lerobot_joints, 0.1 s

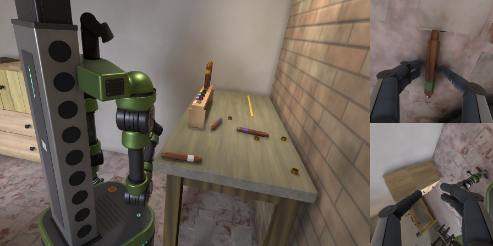R joints -38 -4 134 60 -50 148, 339 188 617, 4 84 -54, -22 -52 -83, 36, tips 0 -27 146, 12 26 147, -12 26 146. L joints 78 -12 62 29 -81 34, 162 356 17, 0 0 -100, 58 -82 0, 42, tips 0 30 146, 12 -29 147, -12 -29 147. Torso joints 122. Base. Camera -363 -863 1181, 68 61 -39, 69 -72 8
{"right_j1.pos": -37.9, "right_j2.pos": -4.0, "right_j3.pos": 134.0, "right_j4.pos": 60.4, "right_j5.pos": -50.1, "right_j6.pos": 147.6, "right_grip.pos": 29, "right_thumb_x.pos": 0.0, "right_thumb_y.pos": -27.4, "right_thumb_z.pos": 145.5, "right_index_x.pos": 11.5, "right_index_y.pos": 26.0, "right_index_z.pos": 146.8, "right_middle_x.pos": -11.5, "right_middle_y.pos": 25.9, "right_middle_z.pos": 146.3, "left_j1.pos": 78.0, "left_j2.pos": -11.9, "left_j3.pos": 61.9, "left_j4.pos": 28.5, "left_j5.pos": -80.8, "left_j6.pos": 34.5, "left_grip.pos": 33, "left_thumb_x.pos": 0.0, "left_thumb_y.pos": 29.6, "left_thumb_z.pos": 145.6, "left_index_x.pos": 11.5, "left_index_y.pos": -29.2, "left_index_z.pos": 146.7, "left_middle_x.pos": -11.5, "left_middle_y.pos": -29.2, "left_middle_z.pos": 146.6, "t1.pos": 122.1, "forward.pos": 0.0, "left.pos": 0.0, "turn_left.pos": 0.0}

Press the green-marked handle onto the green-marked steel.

{"right_j1.pos": -38.0, "right_j2.pos": -4.0, "right_j3.pos": 133.9, "right_j4.pos": 60.4, "right_j5.pos": -50.1, "right_j6.pos": 147.6, "right_grip.pos": 28, "right_thumb_x.pos": 0.0, "right_thumb_y.pos": -27.1, "right_thumb_z.pos": 145.5, "right_index_x.pos": 11.5, "right_index_y.pos": 26.1, "right_index_z.pos": 146.0, "right_middle_x.pos": -11.5, "right_middle_y.pos": 26.6, "right_middle_z.pos": 146.8, "left_j1.pos": 78.0, "left_j2.pos": -11.6, "left_j3.pos": 61.0, "left_j4.pos": 28.6, "left_j5.pos": -80.3, "left_j6.pos": 34.2, "left_grip.pos": 32, "left_thumb_x.pos": 0.0, "left_thumb_y.pos": 27.8, "left_thumb_z.pos": 145.6, "left_index_x.pos": 11.5, "left_index_y.pos": -27.2, "left_index_z.pos": 146.6, "left_middle_x.pos": -11.5, "left_middle_y.pos": -27.2, "left_middle_z.pos": 146.6, "t1.pos": 121.9, "forward.pos": -0.1, "left.pos": 0.1, "turn_left.pos": 0.0}
